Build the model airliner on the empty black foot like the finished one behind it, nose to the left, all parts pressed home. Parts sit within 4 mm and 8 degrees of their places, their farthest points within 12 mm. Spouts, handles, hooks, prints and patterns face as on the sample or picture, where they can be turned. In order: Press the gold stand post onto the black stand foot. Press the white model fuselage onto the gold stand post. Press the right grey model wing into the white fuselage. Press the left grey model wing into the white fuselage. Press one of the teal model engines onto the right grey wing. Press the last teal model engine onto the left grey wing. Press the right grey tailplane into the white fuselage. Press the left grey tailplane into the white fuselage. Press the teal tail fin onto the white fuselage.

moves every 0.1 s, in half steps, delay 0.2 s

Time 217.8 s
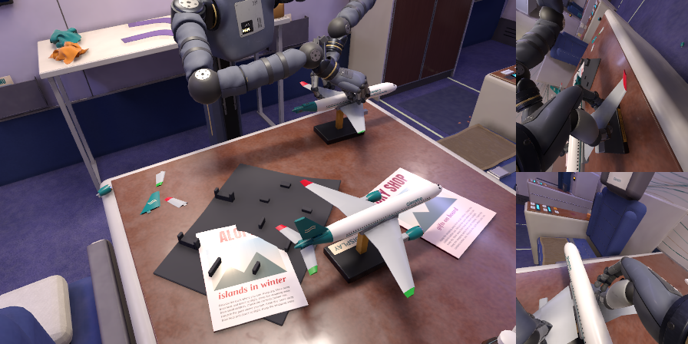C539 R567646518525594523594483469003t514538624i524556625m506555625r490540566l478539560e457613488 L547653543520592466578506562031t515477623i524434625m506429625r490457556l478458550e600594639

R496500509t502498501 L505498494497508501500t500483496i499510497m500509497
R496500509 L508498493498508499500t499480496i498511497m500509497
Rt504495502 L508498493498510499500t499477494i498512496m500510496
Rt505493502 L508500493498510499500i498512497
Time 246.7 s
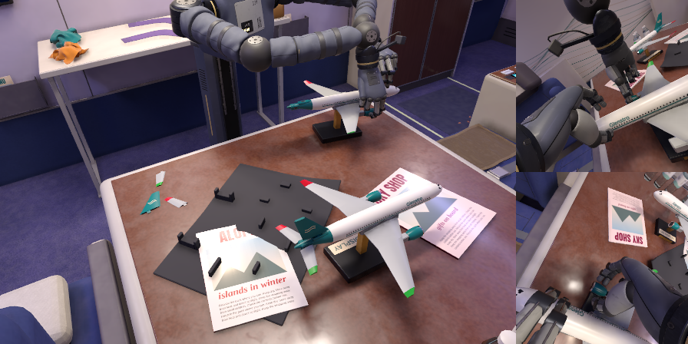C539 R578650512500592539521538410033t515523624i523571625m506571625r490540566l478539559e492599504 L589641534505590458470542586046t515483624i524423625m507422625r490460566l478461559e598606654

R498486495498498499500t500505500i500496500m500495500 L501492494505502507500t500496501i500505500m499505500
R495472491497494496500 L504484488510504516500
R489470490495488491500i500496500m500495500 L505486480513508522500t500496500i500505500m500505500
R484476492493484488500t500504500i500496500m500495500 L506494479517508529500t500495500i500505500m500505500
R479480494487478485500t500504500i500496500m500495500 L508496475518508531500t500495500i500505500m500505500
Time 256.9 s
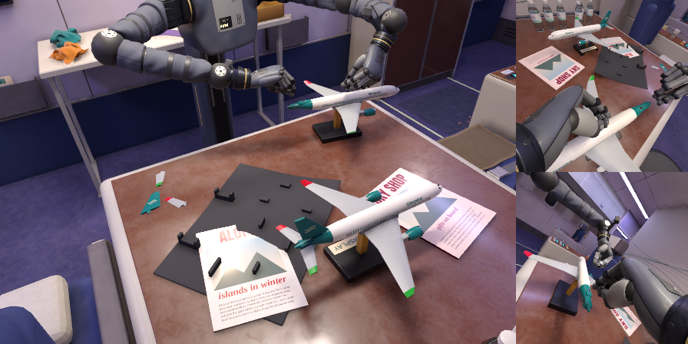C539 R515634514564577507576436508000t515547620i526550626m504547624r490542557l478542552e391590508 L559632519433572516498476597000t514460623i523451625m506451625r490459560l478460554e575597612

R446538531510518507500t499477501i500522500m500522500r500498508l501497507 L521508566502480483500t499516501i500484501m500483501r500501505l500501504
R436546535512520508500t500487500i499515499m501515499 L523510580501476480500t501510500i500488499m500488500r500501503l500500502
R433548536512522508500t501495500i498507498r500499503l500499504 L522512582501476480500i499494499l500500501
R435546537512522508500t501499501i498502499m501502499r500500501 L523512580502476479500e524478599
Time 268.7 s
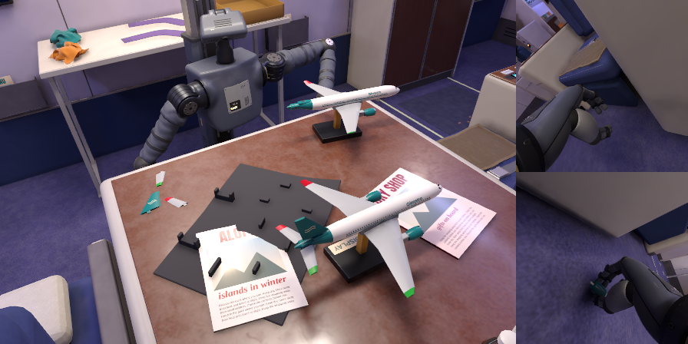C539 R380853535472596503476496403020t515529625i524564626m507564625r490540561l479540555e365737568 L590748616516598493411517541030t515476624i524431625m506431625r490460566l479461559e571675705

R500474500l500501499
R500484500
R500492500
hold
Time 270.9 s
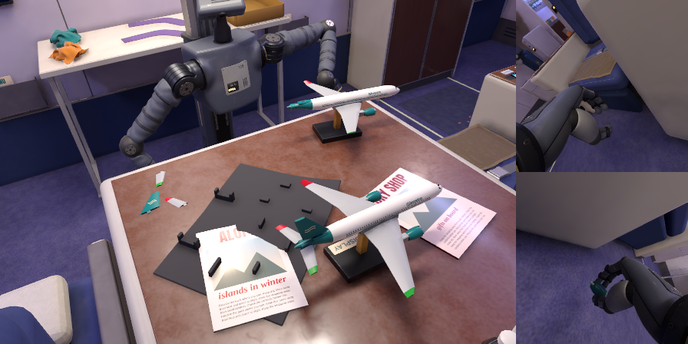C539 R380822535472596504476497403020t515529625i524564626m506564625r490541559l479541553e358708565 L590724616516599493411517541030t515476624i524431625m506431625r490460566l479461559e570653705

R500458500e500458500 L500460500e500460500
R500458500e500458500 L500458500e500458500
R500460500e502460501 L500460500e500458500
R500458500e500458500 L500458500e500458500
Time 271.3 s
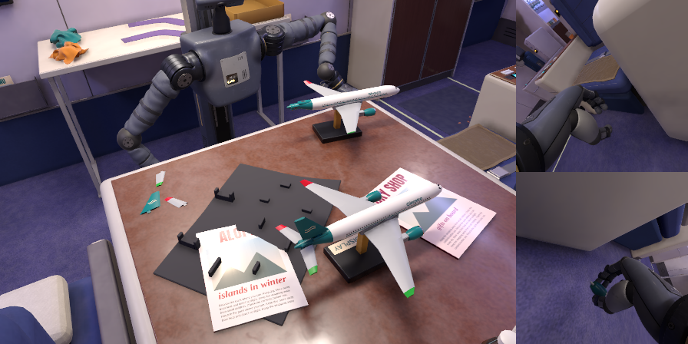C539 R380814535472596504476497403020t515529625i524564626m506564625r490541559l479541553e358699565 L590715616516599493411517541030t515476624i524431625m506431625r490460566l479461559e570644705

R500458500e500458500 L500456500e500458500
R500460500e500460500 L499460502e500458500
R500462500e500460500 L500462500e501460498
R501460498e500460500 L500460500e501460498
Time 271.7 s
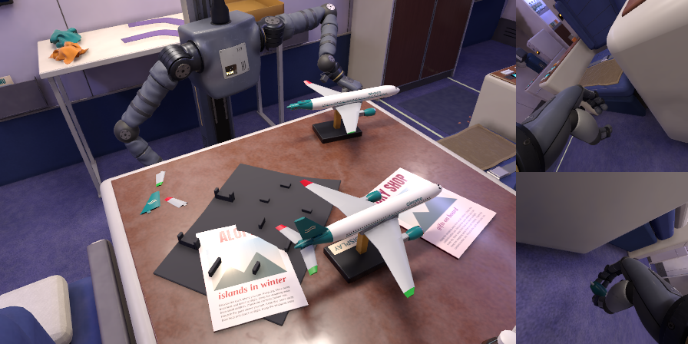C539 R380805535472596503476496403020t515529625i524564626m506564625r490541559l479541553e358690565 L590706616516598493411517541030t515476624i524431625m506431625r490460566l479461559e570635705

R500456500e498458499 L500456500e500460500
R500458500e498458499 L500458500e500462500
R498460499e500460500 L500460500e500462500
R500464500e502462501 L500464500e501460498
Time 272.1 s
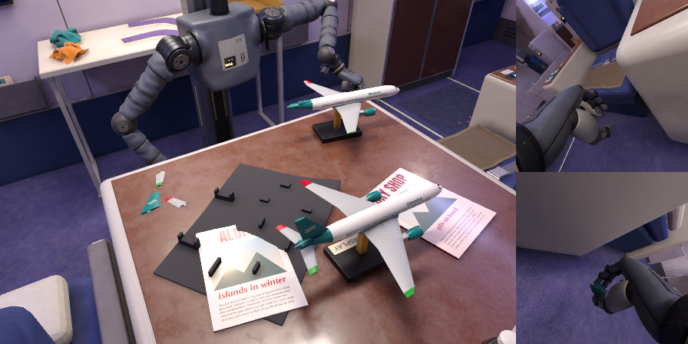C539 R380796535472596504476497403020t515529625i524564626m506564625r490541559l479541553e358681565 L590698616516599493411517541030t515476624i524431625m506431625r490460566l479461559e570626705

R500460500e500460500 L500460500e500460500
R500460500e500460500 L500462500e500462500
R500460500e500460500 L500460500e500460500
R502460501e502460501 L500460500e501460498
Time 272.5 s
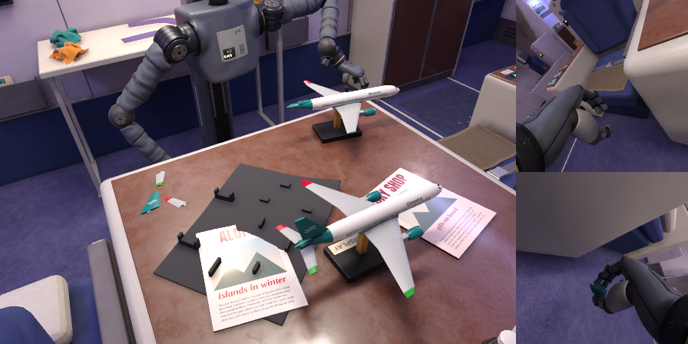C539 R380787535472596504476497403020t515529625i524564626m506564625r490541559l479541553e358673565 L590689616516599493411517541030t515476624i524431625m506431625r490460566l479461559e570618705

R500458500e500458500 L500458500e500458500
R500458500e500458500 L500456500e500458500
R500458500e500458500 L500460500e500458500
R500458500e500458500 L500458500e501458498
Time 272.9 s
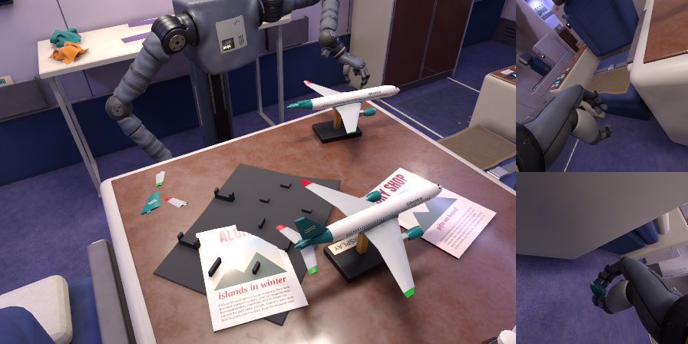C539 R380779535472596504476497403020t515529625i524564626m506564625r490541559l479541553e358664565 L590680616516598493411517541030t515476624i524431625m506431625r490460566l479461559e570609705

R500458500e500458500 L500458500e500458500
R500460500e500458500 L500458500e500460500
R500462500e502460501 L500462500e501460498
R500468500e505466503 L500468500e503460495
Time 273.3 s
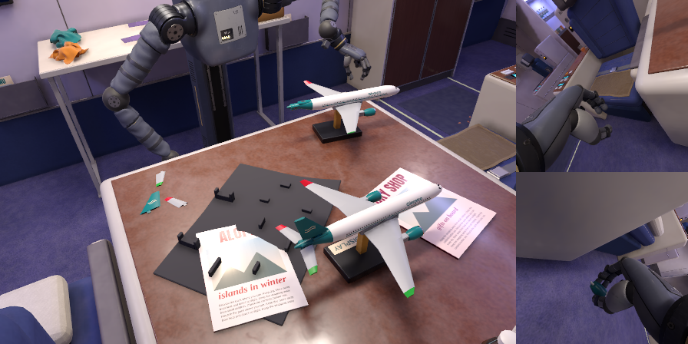C539 R380770535472596504476497403020t515529625i524564626m506564625r490541559l479541553e358655565 L590671616516599493411517541030t515476624i524431625m506431625r490460566l479461559e570600705

R500476500e507472504 L500476500e504466496
R500484500e504482502 L500484500e502480496
Re500492500 Le500492500
hold
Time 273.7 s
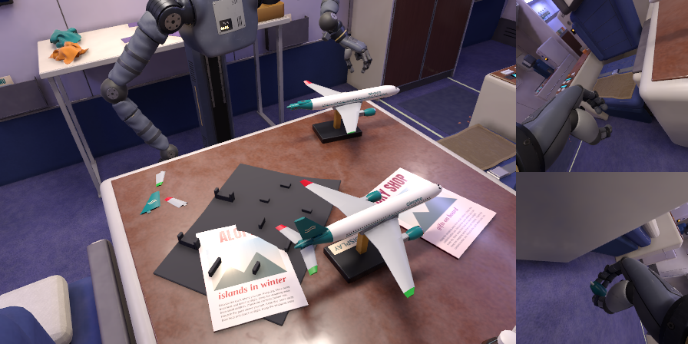C539 R380763535472596503476496403020t515529625i524564626m506564625r490541559l479541553e359648566 L590664616516599493411517541030t515476624i524431625m506431625r490460566l479461559e571592705

hold
hold
R503486499504496502500 L497492487500504500500t500496500i500504500m500505500
R509472495507492504500t500509498m501496499r500501500 L495488473499510502500
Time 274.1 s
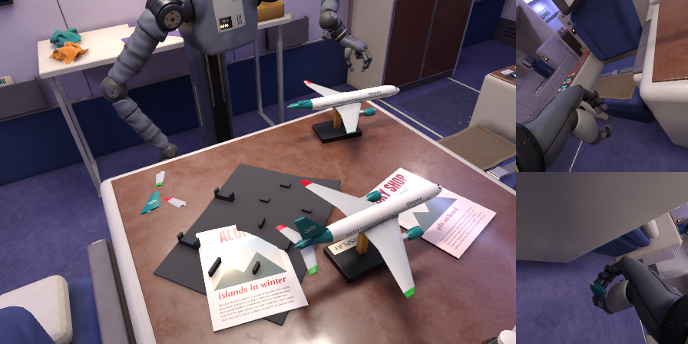C539 R380762535472596503476497403020t515529625i524564626m506564625r490541559l479541553e360647566 L590664616516598493411517541030t515476624i524431625m506431625r490460566l479461559e571591705

R515454492513486504500 L494482450499518506500i500504500m500505500
R519436489517480506500 L490476430498524508500t500497500i500504500m500505500
R524422487521476508500 L488470416497528510500t500497500i500504500m500505500
R527416486524474510500 L487466409497532510500t500497500i500505500m500505500
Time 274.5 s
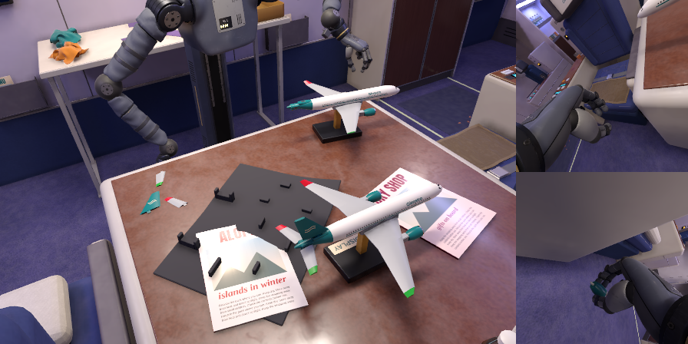C539 R382755534469595508484503401020t515529625i524564626m507564626r490542559l479541553e357643562 L589661608512599491414515550021t515472624i524435625m506436625r490460566l479461559e573591702

R529414486526472511500t501510498i499494499m499495498r500500499 L487464404497534510500t500497500i500505500m500505500
R528414485524472510500t501511498r499501499l500501499 L485466403496534512500t500497500i500505500m500505500
R529414486523472507500t501511497i499494498r499501498 L487466404496534512500t500497500i500505500m500505500e528492434
R529412487521470506500l500501499 L486466406496534512500t500496500i500505500m500505500
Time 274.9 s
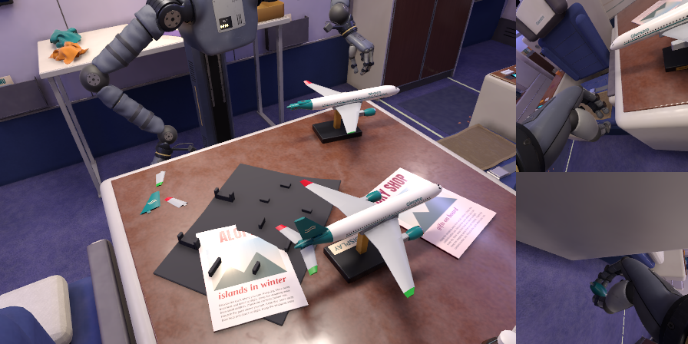C539 R387736531460590517502519402020t515529625i524563626m507564626r490542558l479541553e352630552 L586654588502599488428510568012t515468624i524441625m506443625r490460566l479461559e579593692

R529410487520468505500 L486466406497534510500i500505500m500505500
R528410489518468504500m500495498r500501499l500500499 L484468405497534510500t500496501i500505500
R529410487519468503500 L485466403495532511500t500496501
R527410486517466502500 L487468404495532511500t500495500
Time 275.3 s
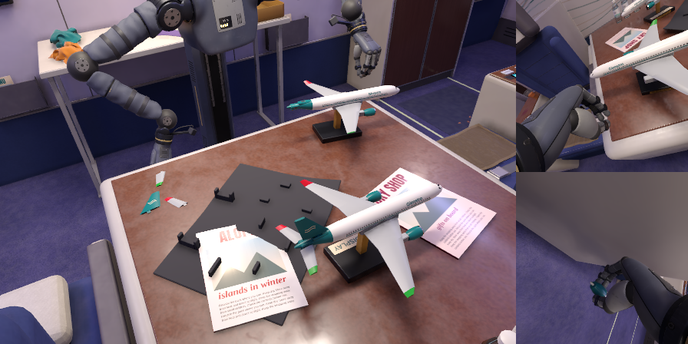C539 R393717529451585519523534409019t515529625i524563626m506564626r490543557l478542552e350615543 L583647567490599487446506584002t515464624i524447626m506449626r490460566l479461559e584591677

R529408487517466502500 L487466404497534510500t500495500
R528408489517466502500 L486466406497534510500t501490496i499505498m500504497r500500499
R529410487517466502500 L484468405496534512500t502480492i497509496m499509495r500500497l500500498
R528412489515466501500 L486470406496532512500t502479490i497510495m499510494l501500497e490502399
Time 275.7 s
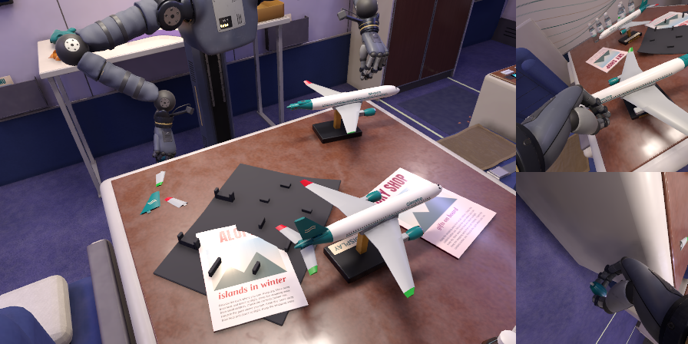C539 R399697526445582517544545422019t515529625i524563626m507563625r490543556l478542551e350599537 L580640547479597489468504595000t515460625i524449626m506450626r490460566l479461559e587590658

R528412489513464500500 L488470411497530510500t501485494i498507497m499507497r500500497l501499497e483504400
R529414490513464500500 L488470420496528507500t500495498i499503499m499502499r500500497l501499497e477506411
R538420490512464499500 L491480442497520505500t500499499i500501500m498500500r500500497
R547430490509464500500 L495488464498512504500i500501500m499500500r500500497l500500498
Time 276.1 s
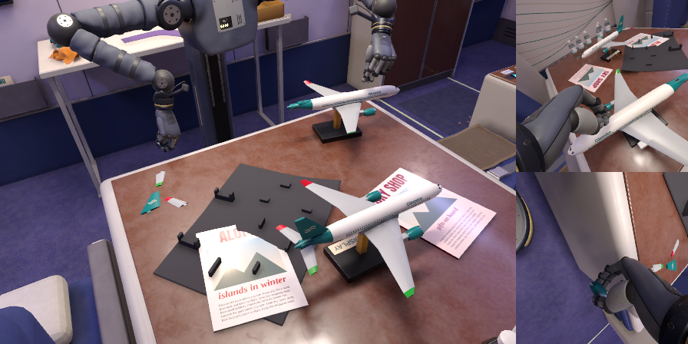C539 R405678524441580510562553442019t515529625i524563626m507563625r490543556l478542551e351583535 L576633527469595493491505599000t516457624i524450625m507451625r490460562l479460556e585591637

R559440489509464500500 L497494483499506502500r500499498l500499499
R570450490509464500500 Lr500498499
R574456490507462499500e527654482 Lr500499500
R577458489505462498500e554648473 Lr500499501l500501501
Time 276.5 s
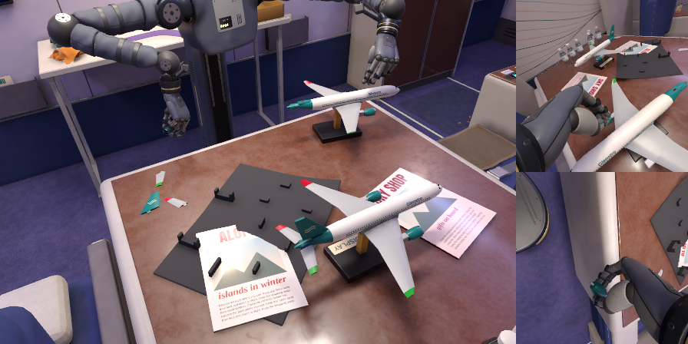C539 R416664521440580500575556464019t515529625i524563626m507563625r490543556l478542551e351584535 L575631520466594495500505600000t516459624i524450626m506451625r490460559l479459554e582592625

R580458488504462500500 Ll500501501
R574460490504464500500t502510498i499495499e582582456 Lt500497499i499502499m500501499
R546474494502478501500t502508498i499496499m500496498r500499501l501500501e551534469
hold
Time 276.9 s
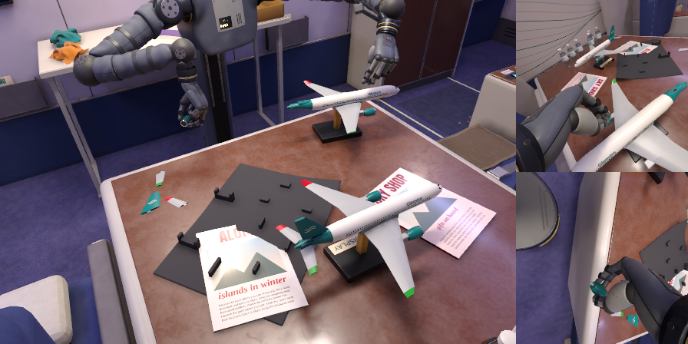C539 R433655518443581486582556489019t515529625i524563626m507563625r490543556l478542551e361614530 L575631520467594495499506600000t515459624i524450626m506451625r490458560l478460555e582592625

R499500502l501499502
R497500501500500500500t501509498m499497499r500500501 Lm500501500
R500500500
hold
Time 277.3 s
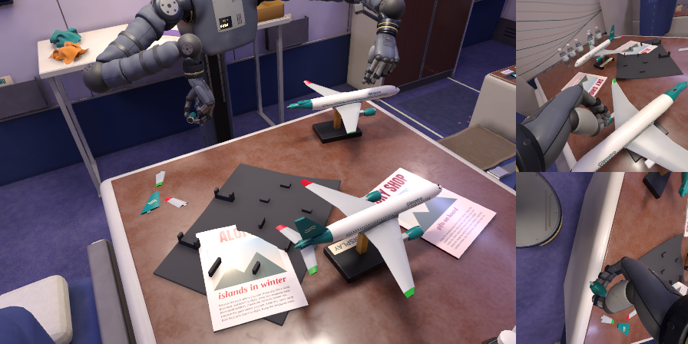C539 R437653518443581483582557494020t516529625i523564626m507563625r490542557l479541552e368618526 L575631520467594494499506600000t515459623i524450625m506451624r490458560l478460555e582592625

hold
R531482495501484498500e531498478
R564466492501468498500e561492454
R580458488503462499500e576480446
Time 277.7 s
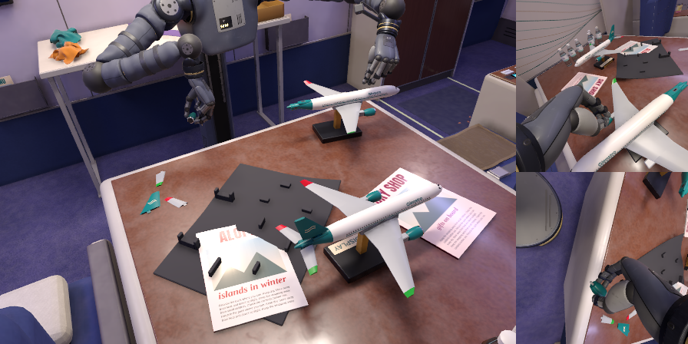C539 R437652518443581483582557495020t516529625i523564626m506563625r490542558l479541553e368618526 L575631520467594495499506600000t515459623i524450625m506451625r490458560l478460555e582592625

R579458490503462499500e574470450
R576456491501462498500t500510498i500494499m500496499e570460454
R574456490501462498500t500511497r500500499l500501499e569456460
R576462491501462498500t500512497i499494498r500500498e567466468
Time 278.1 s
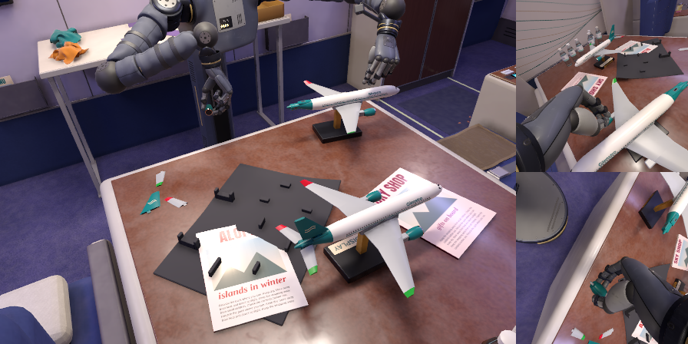C539 R454644515451581469581556519020t516529625i523564626m506563625r490542558l479541553e383614516 L575631520467594495499505600000t515459623i524450625m506451625r490458560l478460555e582592625

R579470494501462498500t500511497i499494498m500495498e569466474
R582478501499462497500t501511497l500500499e571478479
R584484502499462497500r500501499
R585492504498462499500
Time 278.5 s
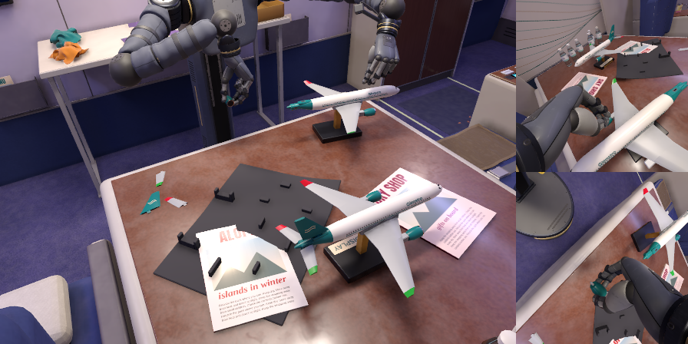C539 R471636513462582457573555541019t515529625i524563626m506564625r490542557l478542552e398606508 L575631520467594495499506600000t515459623i524450625m506451625r490458560l478460555e582592625

R587494505496462498500
R586494507496462498500
R584494506496462498500
R584492506496462498500
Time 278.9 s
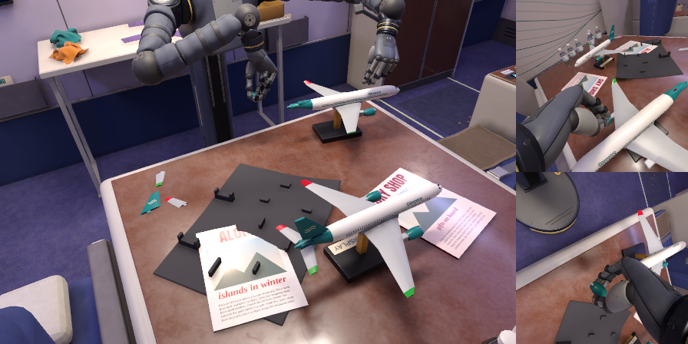C539 R490634514477581447559555559019t515529625i524563626m506563625r490543556l478541551e415605506 L575631520467594495499505600000t515459623i524450625m506451625r490458560l478460555e582592625

R584494506496462498500
R585494504496462498500
R587494505495462497500
R587494505494462499500
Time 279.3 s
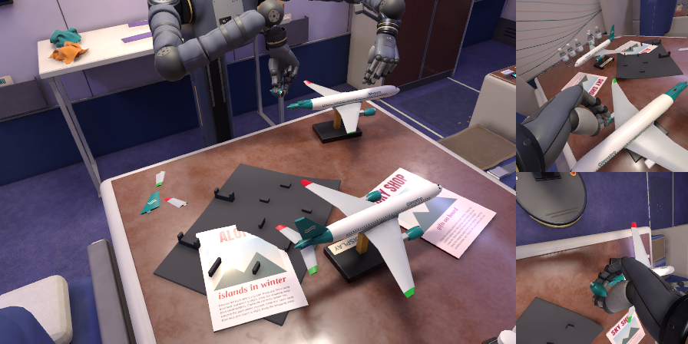C539 R509633515493580441540557572019t515529625i524563626m506563625r490543556l478541551e431604508 L575631520467594495499506600000t515459623i524450625m506451625r490458560l478460555e582592625

R587494505494464499500
R587494505494462499500
R585494504494462499500t502510498
R579494503494466499500t502511497
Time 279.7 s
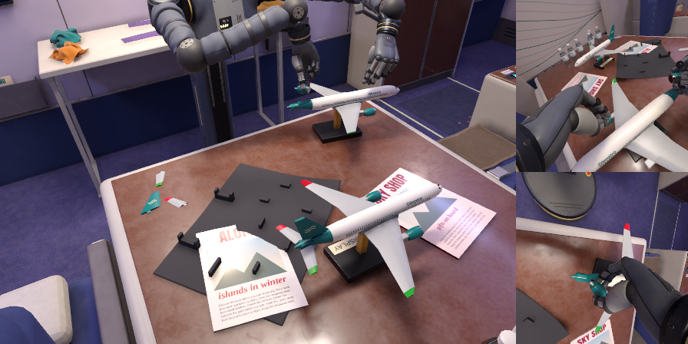C539 R529632516510578438520559578019t515529625i524563626m506563625r490543556l478541551e447601512 L575631520467594495499506600000t515459623i524450625m506451625r490458560l478460555e582592625

R571494502494470499500
R553496502496476500500
R532496503498484499500t501510498m500496499
R515498501t501508498i499495499r500499501l501500501
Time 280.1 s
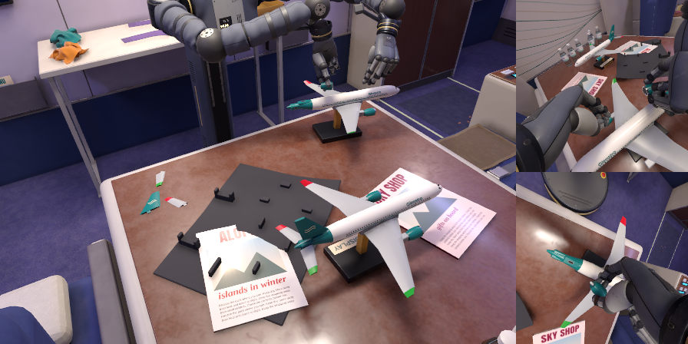C539 R546631517525575439500563578019t516529625i524563626m506563625r490543556l478541551e461597519 L575631520467594495499506600000t515459623i524450625m506451625r490458560l478460555e582592625

hold
Rr500499502
Rt500509498m500497499l500500501
R498498499500498500500 B500500501
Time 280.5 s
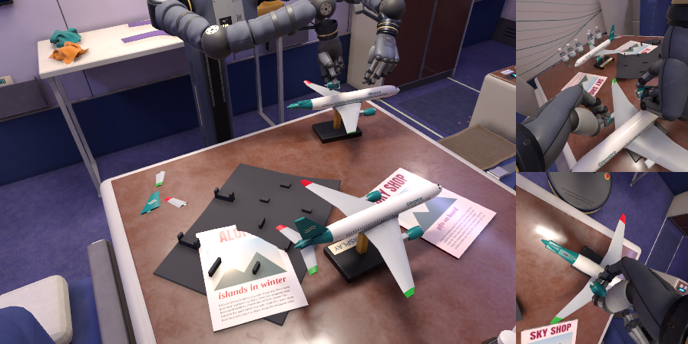C539 R549630517528575440497563578020t516529625i524563626m507563625r490542557l479541552e464595522 L575631520467594495499506600000t515459623i524450625m506451625r490458560l478460555e582592625

B500500510
B500500527
R503500504 L503498504 B500500546
R505500507 B500500558
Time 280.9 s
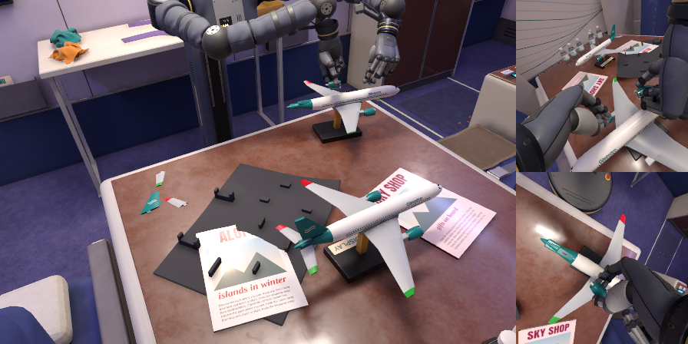C539 R550630518530575441495563578020t515529625i524563626m507563626r490542558l478541553e465595522 L577631522467594494498505600000t515459623i524450625m506451625r490458560l478460555e582592626

L505500507 B500500561
L501500503 B500500557
B500500547
L496498496 B501500531
